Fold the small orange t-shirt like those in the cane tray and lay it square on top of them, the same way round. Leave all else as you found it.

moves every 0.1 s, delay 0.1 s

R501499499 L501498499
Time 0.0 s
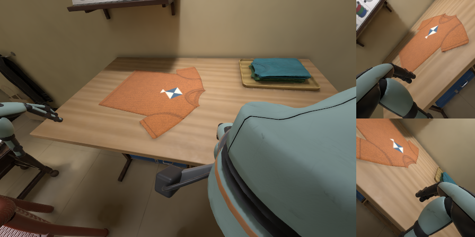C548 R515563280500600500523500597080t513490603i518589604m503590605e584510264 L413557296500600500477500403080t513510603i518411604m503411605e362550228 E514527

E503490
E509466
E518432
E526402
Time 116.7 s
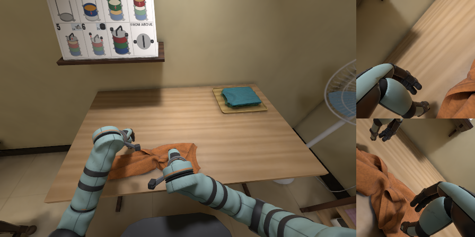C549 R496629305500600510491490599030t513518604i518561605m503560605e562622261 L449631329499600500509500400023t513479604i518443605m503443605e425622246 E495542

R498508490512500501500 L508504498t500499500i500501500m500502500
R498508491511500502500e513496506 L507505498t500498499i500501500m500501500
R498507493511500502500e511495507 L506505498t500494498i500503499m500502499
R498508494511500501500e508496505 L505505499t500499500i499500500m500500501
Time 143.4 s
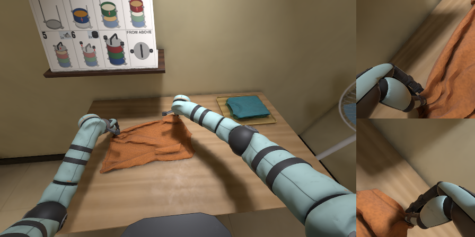C549 R498641385500600509491491599000t514533605i518541605m504540606e550585303 L421643353500600500509500400000t512469605i519457606m502458606e411613258 E495542

hold
hold
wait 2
R501497498
R502490492501500501500 L502495497501500500500
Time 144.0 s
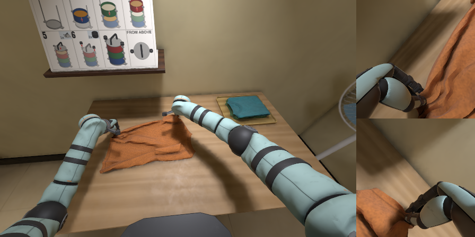C549 R499641385500600509491491599000t514533605i518541605m504540606e550585303 L421643353500600500509500400000t512469605i519457606m502458606e412613258 E495542

R503481486502500501500 L503491494503500500500
R505477483503500500500 L504489492504500501500
R505477483503500500500e521502499 L505489492504500501500
R505477484503500500500 L505489493504500500500
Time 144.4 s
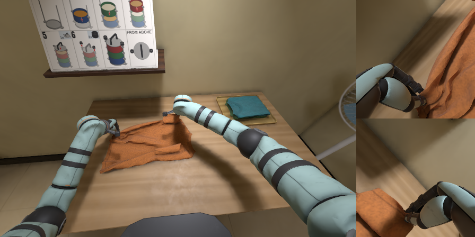C549 R500634380499599513491487599000t514533605i518541605m504540606e558587302 L422640351499600505509505400000t512469605i519457606m502458606e411614255 E495542

R505477484503500500500 L505489494504500500500
R505478485503500501500 L505488494504500500500
R506477485503500501500 L505487494504500500500
R506477485503500500500 L505487494504500500500
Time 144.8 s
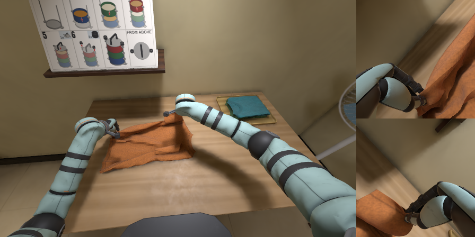C549 R502624374498598518491482598000t514533605i518541605m504540606e566588301 L424636349499599511509511401000t512469605i519457606m502458606e411616252 E495542

R506477486503500500500 L505486494504500501500
R505477486503500500500 L505486494504500501500
R506477487503500500500e509497500 L505486494504500500500
R506476487503501500500e509496501 L505485495504500500500
